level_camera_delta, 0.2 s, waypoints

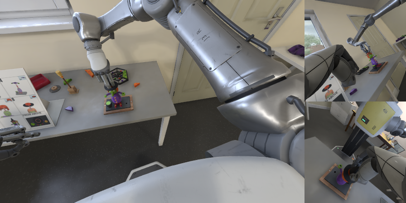R -201 369 394, 1 100 0, 33 0 -94, 21, tips 15 31 134, 25 66 135, 7 69 135, -11 47 60. L -440 409 149, 45 62 64, -30 78 -55, 0, tips 23 -48 87, 19 -52 134, 7 -47 80, -11 -44 71. Base. Camera 551, 0 80 60, 100 0 0

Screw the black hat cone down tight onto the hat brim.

R500500499500550501484t502530489i497485494m499485493r500499500 L500500500t500500500i500500500m500500501r500500500 B500500500
